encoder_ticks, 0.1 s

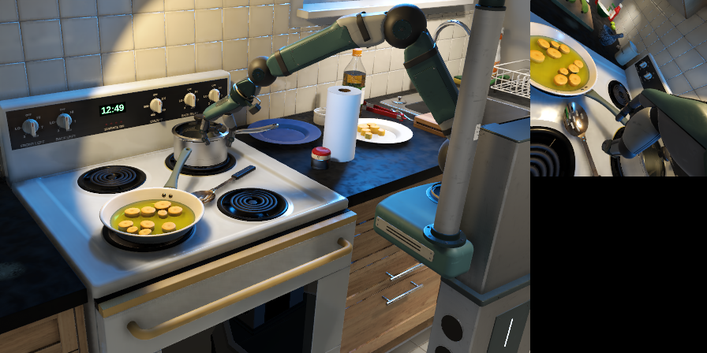R joints -40 25 94 22 -15, 534 408 170, 14 -9 -99, 61 79 1, 26, tips 15 18 124, 16 75 125, 6 44 75. Torso joints 657. Base. Camera -722 1067 725, 76 -49 -42, -53 -85 4
1590,2337,3116,2297,1873,26,15,18,124,16,75,125,6,44,75,657,0,0,2048

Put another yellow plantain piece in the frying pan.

1645,2282,3169,2296,1904,26,15,19,124,15,74,126,6,44,75,657,0,0,2048
